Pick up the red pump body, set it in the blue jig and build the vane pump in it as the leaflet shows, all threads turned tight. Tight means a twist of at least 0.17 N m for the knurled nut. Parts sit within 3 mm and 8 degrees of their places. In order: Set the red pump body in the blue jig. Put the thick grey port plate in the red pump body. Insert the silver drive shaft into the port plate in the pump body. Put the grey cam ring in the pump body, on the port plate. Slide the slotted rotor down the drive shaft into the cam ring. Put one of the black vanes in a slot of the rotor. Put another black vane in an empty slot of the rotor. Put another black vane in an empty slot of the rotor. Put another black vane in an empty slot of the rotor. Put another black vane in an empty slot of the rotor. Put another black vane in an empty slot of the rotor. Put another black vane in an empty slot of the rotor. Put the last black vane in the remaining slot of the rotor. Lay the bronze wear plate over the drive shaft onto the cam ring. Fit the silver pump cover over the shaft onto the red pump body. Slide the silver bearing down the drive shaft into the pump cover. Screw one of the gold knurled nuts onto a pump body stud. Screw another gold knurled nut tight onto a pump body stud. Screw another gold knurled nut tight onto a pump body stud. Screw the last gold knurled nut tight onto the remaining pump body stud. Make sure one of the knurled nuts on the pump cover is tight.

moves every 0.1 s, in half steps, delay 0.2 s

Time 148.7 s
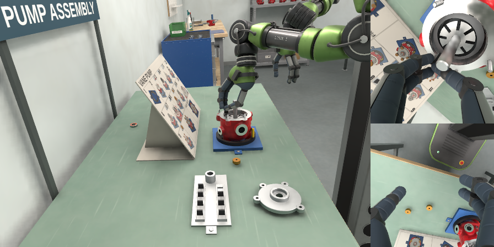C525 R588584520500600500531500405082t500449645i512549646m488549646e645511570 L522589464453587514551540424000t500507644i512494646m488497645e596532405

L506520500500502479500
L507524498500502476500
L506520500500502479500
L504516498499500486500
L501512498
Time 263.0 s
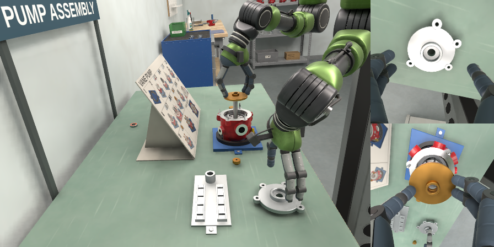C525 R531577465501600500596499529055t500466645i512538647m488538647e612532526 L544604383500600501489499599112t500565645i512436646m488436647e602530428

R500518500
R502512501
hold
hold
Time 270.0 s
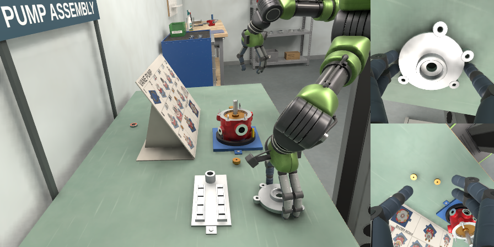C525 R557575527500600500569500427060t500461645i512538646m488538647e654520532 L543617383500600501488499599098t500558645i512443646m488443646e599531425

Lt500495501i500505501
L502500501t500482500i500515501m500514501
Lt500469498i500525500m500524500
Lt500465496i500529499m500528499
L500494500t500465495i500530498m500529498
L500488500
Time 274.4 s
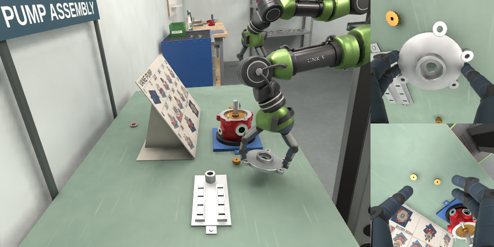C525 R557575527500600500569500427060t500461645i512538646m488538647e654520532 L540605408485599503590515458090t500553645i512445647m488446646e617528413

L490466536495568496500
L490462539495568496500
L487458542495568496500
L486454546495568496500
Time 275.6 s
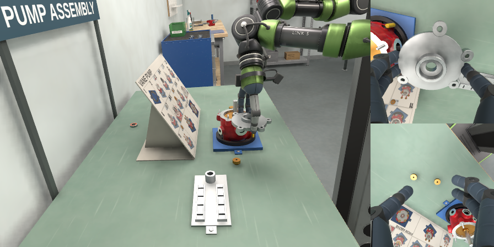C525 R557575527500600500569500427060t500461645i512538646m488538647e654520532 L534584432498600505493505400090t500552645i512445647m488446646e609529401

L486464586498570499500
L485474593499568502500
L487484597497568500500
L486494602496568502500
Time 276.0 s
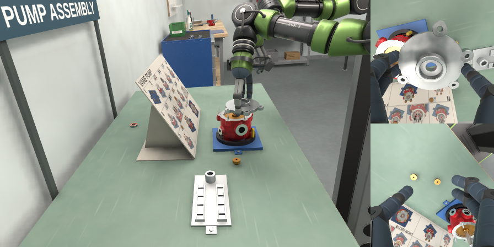C525 R557575527500600500569500427060t500461645i512538646m488538647e654520532 L531578445500600504454503411090t500552645i512445647m488446646e601531402

L489500601496566502500
L489502591497558503500
L494502574499546502500
L496500547500528500500
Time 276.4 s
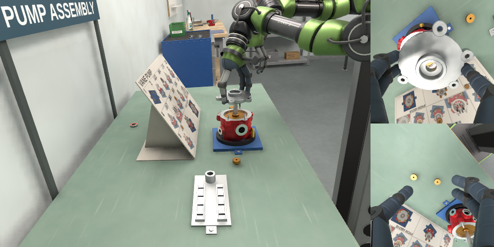C525 R557575527500600500569500427060t500461645i512538646m488538647e654520532 L528577462501600500424501435090t500552645i512445647m488446646e594532407

hold
hold
hold
hold
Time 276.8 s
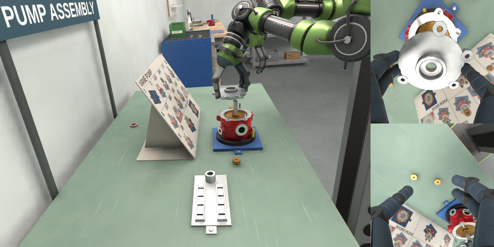C525 R557575527500600500569500427060t500461645i512538646m488538647e654520532 L527578470500600499414500449090t500552645i512445647m488446646e592532410

hold
L506502487
L513506476
L518510468
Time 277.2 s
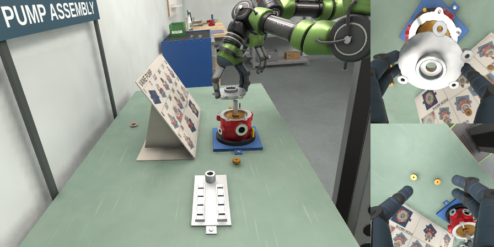C525 R557575527500600500569500427060t500461645i512538646m488538647e654520532 L527578470500600500414500449090t500552645i512445647m488446646e592532409

L516510469
L511516478
L505520488
L503532497
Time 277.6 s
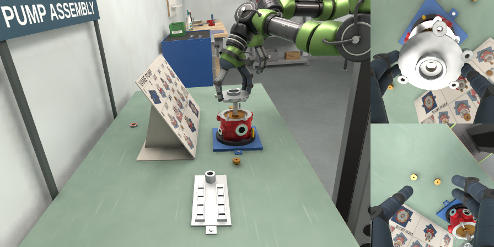C525 R557575527500600500569500427060t500461645i512538646m488538647e654520532 L530580466500600500414500449090t500552645i512445647m488446646e595532405

L502540501
L502540501
L500530500
L501522498
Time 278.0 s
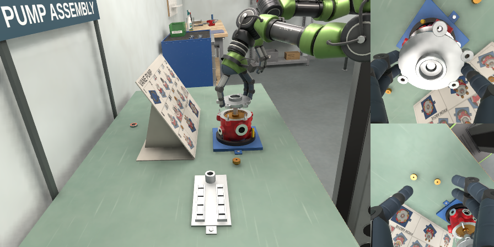C525 R557575527500600500569500427060t500461645i512538646m488538647e654520532 L530585465500600500414500449090t500552645i512445647m488446646e596532404

L501518498
hold
hold
hold
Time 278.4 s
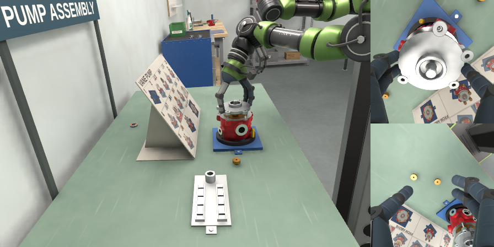C525 R557575527500600500569500427060t500461645i512538646m488538647e654520532 L530590465500600500414500449090t500552645i512445647m488446646e596532404

hold
L501506498
L501512498
L501516498
L501516498t500474498i500523499m500522500
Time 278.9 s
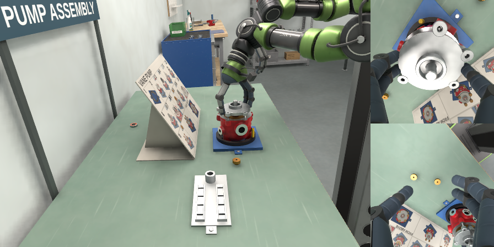C525 R557575527500600500569500427060t500461645i512538646m488538647e654520532 L530591465500600500414500449090t500552645i512445647m488446646e596532404

Lt500491501i500508501m500508501
Lt500501500i500499500m500499500
Lt500502500i500498500m500498500
Lt500503500i500497500m500497500
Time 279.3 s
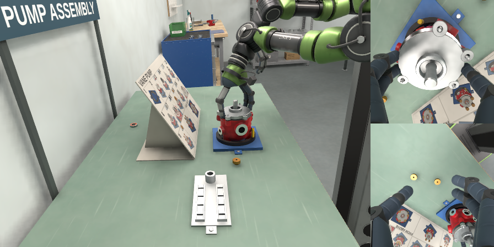C525 R557575527500600500569500427060t500461645i512538646m488538647e654520532 L530594465500600500414500449093t500554645i512444647m488445647e596532404

Lt500503500i500496500m500496500
Lt500509500i500493500m500493500
Lt500507500i500496500m500496500
Li500499500
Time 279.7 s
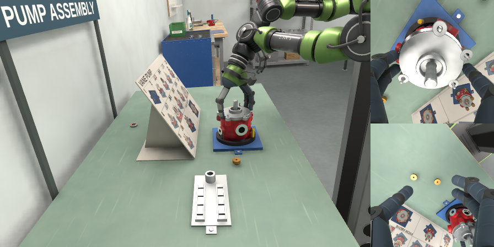C525 R557575527500600500569500427060t500461645i512538646m488538647e654520532 L530593465500600500414500449100t500557645i512440647m488441647e596532404

Lt500501500
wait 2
L500478500
L501456496t500495500i500504500m500504500
L504438474500504500500t500487500i500512500m500512500
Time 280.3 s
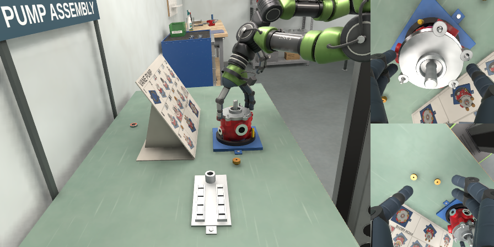C525 R557575527500600500569500427060t500461645i512538646m488538647e654520532 L530593465500600500414500449108t500563645i512438647m488438647e596532404

L507440443t500487500i500512500m500512500
L514464401498504499500t500488500i500512500m500512500
L516498368500500497500t500488500i500512500m500512500
R501498498 L511536353500492497500t500487500i500512500m500512500
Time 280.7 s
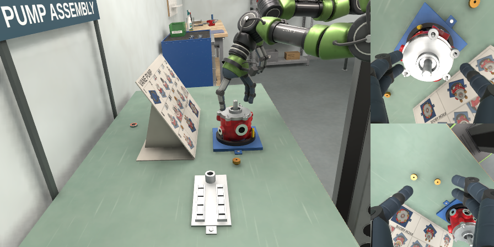C525 R557575527500600500569500427060t500461645i512538646m488538647e654520532 L531584457501600500413501450082t500550645i512451647m488450647e601531399

L497564357500480497500t500488500i500512500m500512500
L479584381500468500500t500488500i500512500m500512500
L464594408497458503500t500488500i500512500m500512500
L459588440498460506500t500489500i500512500m500512500
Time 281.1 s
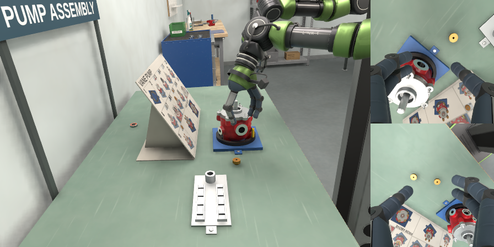C525 R558575527500600500569500427060t500461645i512538646m488538647e654520532 L531592434503600501418503443053t500535645i512465647m488465647e615527396

L461570469498466506500t500493498i500506499m500506499
L474542488t500498500i500503500m500502500
L487520494t500494499i500505499m500505499
Lt500485496i500512497m500512497
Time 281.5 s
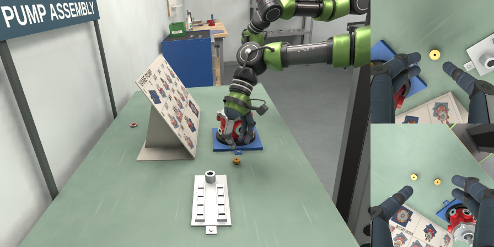C525 R557575527500600500569500427060t500461645i512538646m488538647e654520532 L525604426501600500431501428032t500524644i512475646m488475646e613529402

Lt500498500i500502500m500502500
Lt500506502i500497501
hold
B502500504
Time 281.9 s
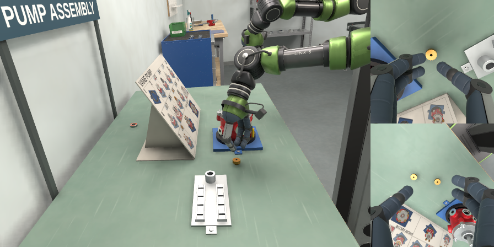C525 R558575527500600500569500427060t500461645i512538646m488538647e654520532 L525605426500600500432500427023t500520644i512480646m488479646e612529403

B508500515
B516501530
B524501545
B531502557
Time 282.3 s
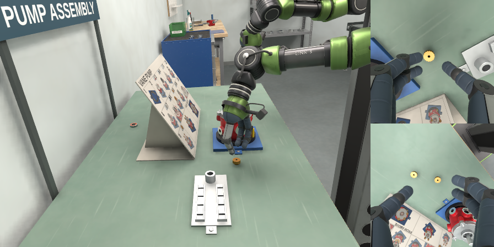C525 R553575525499600500572501430060t500461645i512538646m488538647e648520534 L524605422500600500435500424030t500524646i512477646m488478646e612529403

B535502566
B538503571
B538503572
B536503568
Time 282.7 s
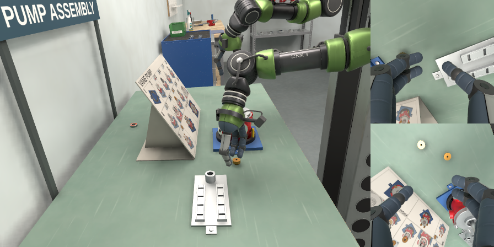C525 R527575513500600500583500445060t500461645i512538646m488538647e620520539 L518605407500600500450500413030t500524646i512477646m488478646e609529404

B532502561
B526502551
L504498501 B519501537
B511500521
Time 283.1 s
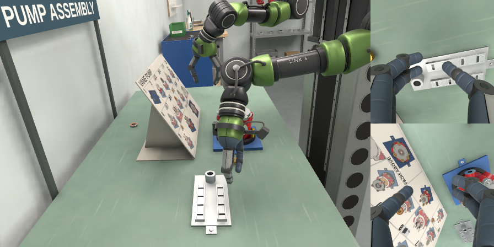C525 R506575496500600500592500461060t500461645i512538646m488538647e593520539 L516605390500600500467500406030t500524646i512477646m488478646e606529404

hold
hold
hold
hold
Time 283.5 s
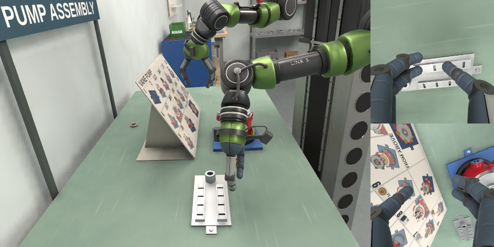C525 R502575493500600500593500464060t500461645i512538646m488538647e587520539 L517605387500600500470500404030t500524646i512477646m488478646e606529404

hold
hold
R485480502499512502500t500505500i500495500m500495500
R471458509496528505500
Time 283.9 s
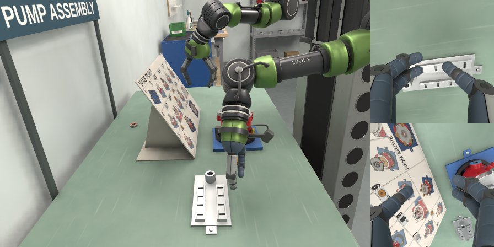C525 R502575493500600500593500464059t500461645i512537646m488538647e587520539 L517605387500600500470500405030t500524646i512477646m488478646e606529404

R453428517494546510500t500505500i500495500m500495500
R438408523491560513500t500505500i500495500m500495500
R425396525488568516500t500501500i500499500m500499500
R417394528487572518500t500509498i500493499m500493499
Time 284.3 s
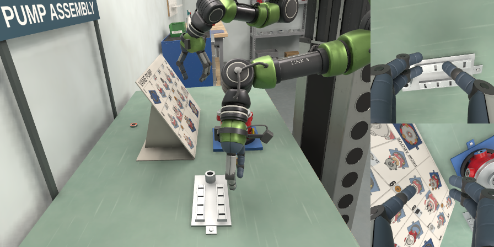C525 R496565495495600497583503445048t500467645i512532647m488533647e585523533 L517605387500600500470500405030t500524646i512477646m488478646e606529404

R410398530484574518500t500502500i500498500m500497500
R404404531481578518500t500508499i500493499m500493499
R393420532474580520500t500498501i500501500m500501500
R385438532470582522500m500501500
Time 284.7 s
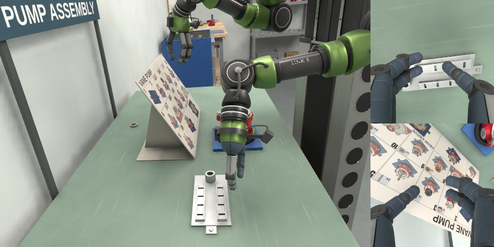C525 R481548499482598492553503415038t500472645i512528646m488528646e572530520 L517605387500600500470500405030t500524646i512477646m488478646e606529404

R378468534463584521500
R375494534458584521500
R376520533453584520500
R383538531450584520500
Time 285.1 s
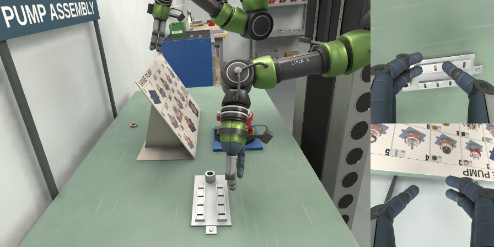C525 R460541504466593485508487401041t500470645i512529646m488528646e552532511 L517605387500600500470500405030t500524646i512477646m488478646e606529404

R393554526450586518500
R401564522451586513500
R413572517454588507500
R424578514455590503500
